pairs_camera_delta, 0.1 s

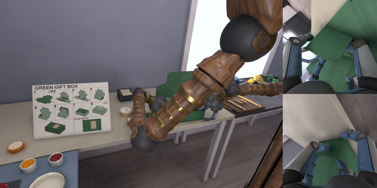R 432 115 1125, -29 49 82, -90 16 -41, 13, tips 0 -11 178, 64 0 179, 0 22 180, -78 -3 181. L 202 123 1098, 76 44 47, -58 79 20, 54, tips 0 44 178, 82 -1 183, 0 -30 179, -101 -2 181. Base. Camera 632, 4 -90 -44

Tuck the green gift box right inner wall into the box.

R: position x=+1 y=+0 z=+1 rotation rx=+0.2 ry=+0.0 rz=-0.2 grip=+5 thumb thumb_x=+0 thumb_y=+1 thumb_z=-1 index index_x=+0 index_y=+0 index_z=+0 middle middle_x=-1 middle_y=+8 middle_z=+0 ring ring_x=+0 ring_y=+0 ring_z=+0 | L: position x=+1 y=+5 z=+2 rotation rx=+0.1 ry=+0.4 rz=-0.1 grip=+8 thumb thumb_x=+0 thumb_y=+0 thumb_z=+2 index index_x=+7 index_y=+0 index_z=+0 middle middle_x=+0 middle_y=+0 middle_z=+0 ring ring_x=+0 ring_y=+0 ring_z=+2 | base forward=+0 left=+0 turn_left=+0.0
